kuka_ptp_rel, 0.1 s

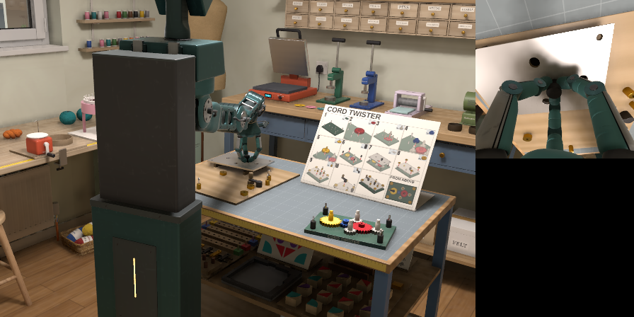R joints -5 69 30 22 -65 145, 729 98 49, 0 0 -100, -80 -60 0, 9, tips 0 -13 151, 11 6 151, -11 6 151. Torso joints 594. Base. Camera -1104 -643 651, 88 37 -29, 40 -92 2

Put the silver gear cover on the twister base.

PTP_REL {A1 0.02, A2 -0.26, A3 0.20, A4 0.02, A5 0.03, A6 -0.03}
GRIP(40.6)
SET_thumb({thumb_x 0.0, thumb_y 1.1, thumb_z -1.6})
SET_index({index_x -2.1, index_y -0.1, index_z -2.1})
SET_middle({middle_x 1.1, middle_y -0.1, middle_z -3.2})
SET_torso({t1 11.2})
